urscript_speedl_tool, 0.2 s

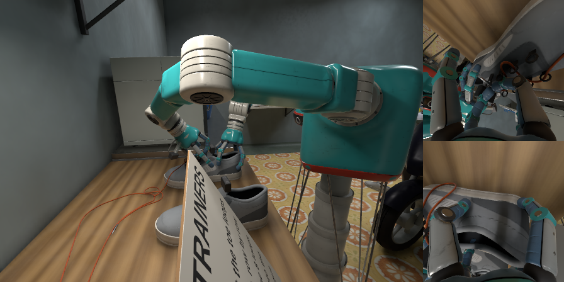R 47 310 697, -26 92 -31, 81 3 -58, 91, tips 0 -57 123, 59 0 123, 0 48 123, -54 0 123. L -33 260 669, 57 77 30, -76 63 -16, 0, tips 0 6 113, 76 0 122, 0 -7 113, -76 0 122. Base. Camera 364, -1 30 95, 100 3 0

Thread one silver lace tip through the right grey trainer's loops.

speedl(in_tool([0.000, 0.000, 0.000, 0.00, 0.00, 0.00]), a=5) # right
rq_move(100) # right
set_thumb([0.000, 0.000, 0.000]) # right
set_index([0.000, 0.000, 0.000]) # right
set_middle([0.000, 0.000, 0.000]) # right
set_ring([0.000, 0.000, 0.000]) # right
speedl(in_tool([0.010, 0.000, 0.012, 0.00, 0.47, 0.00]), a=5) # left
rq_move(255) # left
set_thumb([0.000, 0.000, 0.000]) # left
set_index([0.000, 0.000, 0.000]) # left
set_middle([0.000, 0.000, 0.000]) # left
set_ring([0.000, 0.000, 0.000]) # left
set_base([0.000, 0.000, 0.00])
